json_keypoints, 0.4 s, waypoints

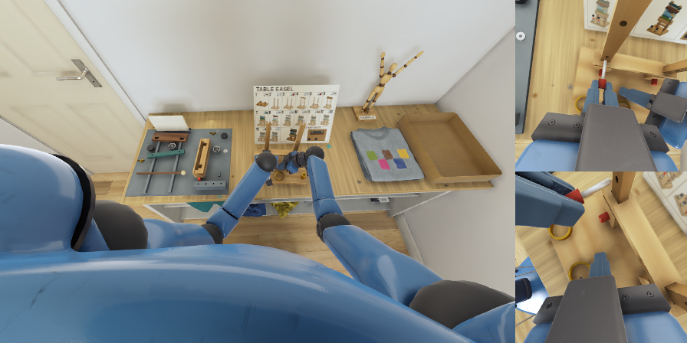R 580 8 780, 10 58 -81, 99 -14 2, 0. L 564 77 844, 56 9 -83, 16 -99 1, 12. Base. Camera 91 14 1593, 47 10 -87, 21 -98 0
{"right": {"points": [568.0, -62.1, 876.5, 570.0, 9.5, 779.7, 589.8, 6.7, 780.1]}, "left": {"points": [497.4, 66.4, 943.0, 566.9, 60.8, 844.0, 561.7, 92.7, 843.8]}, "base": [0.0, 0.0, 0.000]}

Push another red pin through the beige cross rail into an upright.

{"right": {"points": [564.8, -61.7, 865.3, 564.4, 8.6, 767.5, 584.5, 5.9, 767.6]}, "left": {"points": [513.0, 67.5, 943.5, 579.9, 67.4, 843.3, 576.6, 87.3, 843.2]}, "base": [-0.1, 0.0, 0.000]}
